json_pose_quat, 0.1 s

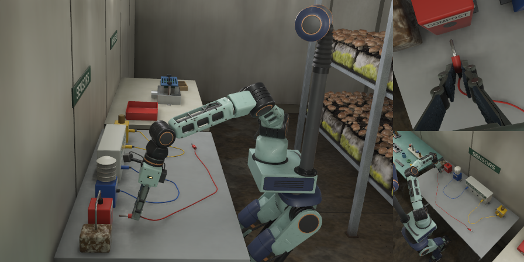R 560 416 64, 26 -1 -97, -1 -100 0, 14. Base. Camera 507 1724 802, -9 -94 -33, -100 7 6
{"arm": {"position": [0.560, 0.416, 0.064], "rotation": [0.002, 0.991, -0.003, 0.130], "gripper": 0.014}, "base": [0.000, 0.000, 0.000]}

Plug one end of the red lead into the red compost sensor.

{"arm": {"position": [0.575, 0.410, 0.064], "rotation": [-0.001, 0.991, -0.003, 0.134], "gripper": 0.000}}
